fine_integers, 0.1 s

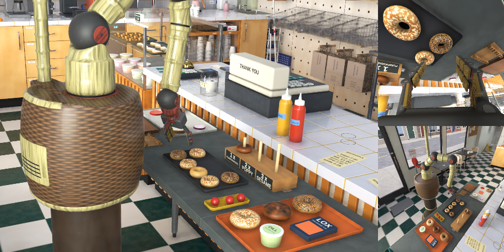R 538 91 934, 54 28 -80, -34 93 9, 80. Base. Camera -839 -1325 1674, 67 67 -33, 71 -70 4
53759,9126,93383,-4020,24767,2605,8029,0,0,0

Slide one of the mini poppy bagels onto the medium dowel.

53578,9500,93159,-4214,24736,2818,8029,-7,-7,1
